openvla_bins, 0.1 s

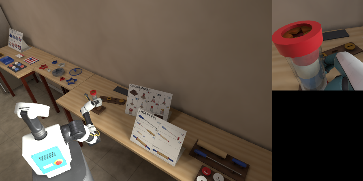R -395 112 1892, -37 20 91, 81 -42 42, 47, tips 14 16 124, 24 77 125, 5 79 125, -10 43 56, -22 42 51. Base. Camera 1380, -6 -76 -64

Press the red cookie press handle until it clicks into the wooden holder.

128 130 129 128 128 128 84 128 125 130 128 130 129 128 130 129 128 128 128 128 128 128 128 128 128
